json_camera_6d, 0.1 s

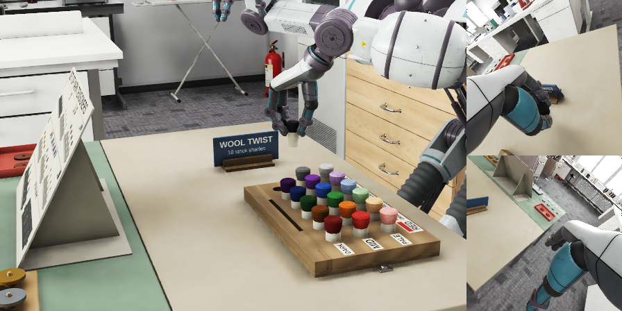R 27 -416 2014, 3 95 30, -83 19 -52, 119, tips 21 -14 152, 30 130 154, 6 130 155. L 136 -64 1553, 3 95 31, 83 15 -54, 16, tips 22 -39 153, 33 -75 155, 9 -75 154. Base. Camera 1366, -4 -95 -30
{"right": {"position": [0.027, -0.416, 2.014], "rotation": [0.554, 0.231, -0.800, -0.832, 0.194, -0.521], "gripper": 0.119, "thumb": [0.021, -0.014, 0.152], "index": [0.030, 0.130, 0.154], "middle": [0.006, 0.130, 0.155]}, "left": {"position": [0.136, -0.064, 1.553], "rotation": [0.555, -0.278, 0.784, 0.831, 0.146, -0.536], "gripper": 0.016, "thumb": [0.022, -0.039, 0.153], "index": [0.033, -0.075, 0.155], "middle": [0.009, -0.075, 0.154]}, "base": [0.000, 0.000, 0.000]}

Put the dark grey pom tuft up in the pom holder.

{"right": {"position": [0.027, -0.416, 2.014], "rotation": [0.554, 0.231, -0.799, -0.832, 0.194, -0.520], "gripper": 0.119, "thumb": [0.021, -0.014, 0.152], "index": [0.030, 0.130, 0.154], "middle": [0.006, 0.130, 0.155]}, "left": {"position": [0.122, -0.046, 1.498], "rotation": [0.519, -0.275, 0.809, 0.854, 0.131, -0.503], "gripper": 0.001, "thumb": [0.022, -0.047, 0.151], "index": [0.033, -0.071, 0.153], "middle": [0.009, -0.072, 0.153]}, "base": [0.000, 0.000, 0.000]}
